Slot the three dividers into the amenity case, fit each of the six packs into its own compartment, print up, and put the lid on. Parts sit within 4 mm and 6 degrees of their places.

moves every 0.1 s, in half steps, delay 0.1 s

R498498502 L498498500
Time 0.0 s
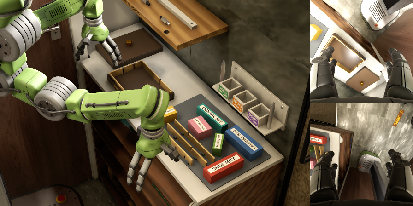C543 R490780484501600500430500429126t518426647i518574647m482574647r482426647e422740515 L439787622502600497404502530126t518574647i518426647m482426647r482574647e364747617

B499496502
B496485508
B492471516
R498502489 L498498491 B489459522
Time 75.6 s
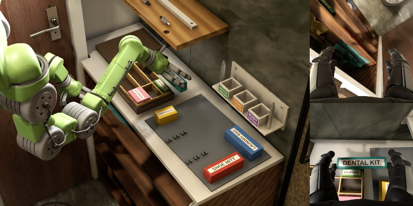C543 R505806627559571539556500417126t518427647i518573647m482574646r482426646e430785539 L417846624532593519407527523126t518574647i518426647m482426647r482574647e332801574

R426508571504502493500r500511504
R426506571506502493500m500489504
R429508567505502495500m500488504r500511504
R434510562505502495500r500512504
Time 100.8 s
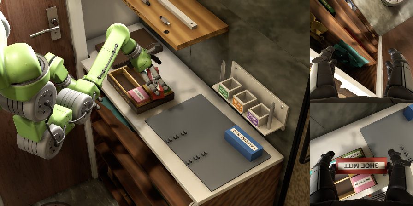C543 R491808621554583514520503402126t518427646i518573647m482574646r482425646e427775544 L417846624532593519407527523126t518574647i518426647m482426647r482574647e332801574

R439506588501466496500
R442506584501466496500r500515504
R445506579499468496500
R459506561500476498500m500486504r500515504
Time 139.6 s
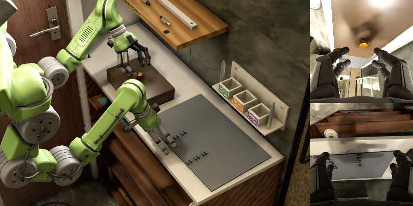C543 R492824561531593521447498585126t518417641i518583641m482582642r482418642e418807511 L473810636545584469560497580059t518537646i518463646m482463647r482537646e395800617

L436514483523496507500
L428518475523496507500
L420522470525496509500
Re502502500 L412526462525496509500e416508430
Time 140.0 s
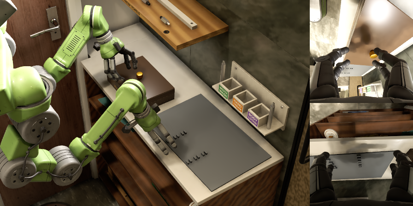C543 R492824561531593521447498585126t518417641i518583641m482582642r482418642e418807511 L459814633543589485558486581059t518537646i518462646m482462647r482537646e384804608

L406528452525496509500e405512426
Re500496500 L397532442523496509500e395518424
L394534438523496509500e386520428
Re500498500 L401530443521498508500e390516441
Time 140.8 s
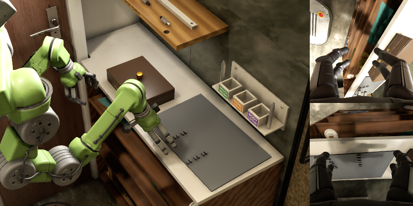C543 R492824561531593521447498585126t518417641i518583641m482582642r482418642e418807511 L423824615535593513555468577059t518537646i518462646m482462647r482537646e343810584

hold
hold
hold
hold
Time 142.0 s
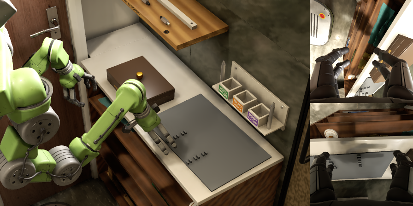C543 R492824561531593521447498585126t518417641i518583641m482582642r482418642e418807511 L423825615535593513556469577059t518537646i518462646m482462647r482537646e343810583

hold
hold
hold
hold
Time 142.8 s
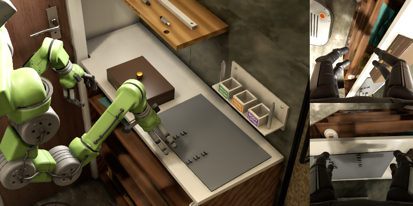C543 R492824561531593521447498585126t518417641i518583641m482582642r482418642e418807511 L423825615535593513556469577059t518537646i518462646m482462647r482537646e343810583

hold
hold
hold
hold
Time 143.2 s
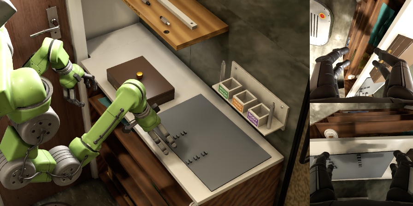C543 R492824561531593521447498585126t518417641i518583641m482582642r482418642e418807511 L423825615535593513556469577059t518537646i518462646m482462647r482537646e343810583

done
